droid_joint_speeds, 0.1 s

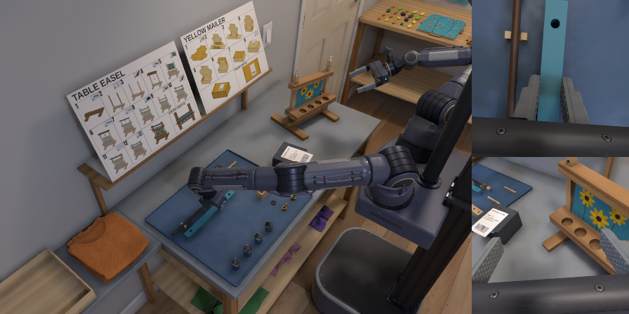R joints -68 -50 -78 134 -26 20 -51, 392 -237 286, 68 60 -43, 66 -75 0, 110. L joints 45 74 37 32 -34 82 -116, 566 475 29, -1 -38 -93, -100 0 1, 23. Torso joints 551. Base. Camera -65 1170 1159, 45 -57 -69, -79 -62 0

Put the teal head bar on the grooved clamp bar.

[-0.01, 0.00, 0.00, 0.00, 0.00, 0.00, 0.00, 0.00, -0.02, -0.22, 0.01, 0.14, 0.06, 0.10, 0.10, 1.00, -0.001, 0.000, 0.000, 0.00]
